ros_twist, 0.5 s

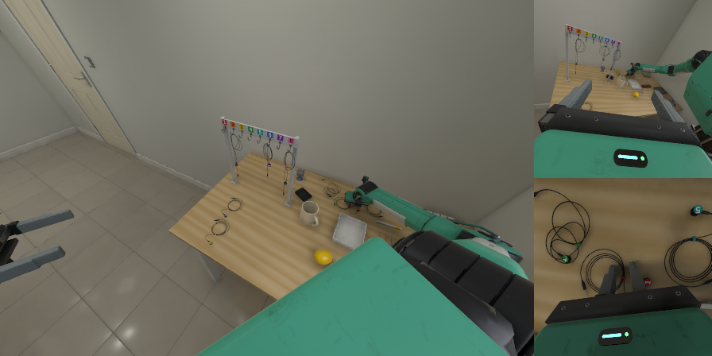R 435 -729 16, 31 -28 -91, -68 -73 0, 24. L 474 228 466, 13 -98 -15, -97 -16 18, 110. Base. Head -29 44. Camera 125 -41 782, 63 -35 -69, -48 -88 0

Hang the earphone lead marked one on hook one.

right_twist: {linear: {x: 0.001, y: 0.001, z: -0.008}, angular: {x: 0.00, y: 0.00, z: 0.00}}
right_gripper: {position: 0.024}
left_twist: {linear: {x: -0.001, y: 0.001, z: 0.000}, angular: {x: 0.00, y: 0.00, z: 0.00}}
left_gripper: {position: 0.110}
cmd_vel: {linear: {x: 0.000, y: 0.000}, angular: {z: 0.000}}
head: {pan: 0.00, tilt: 0.00}
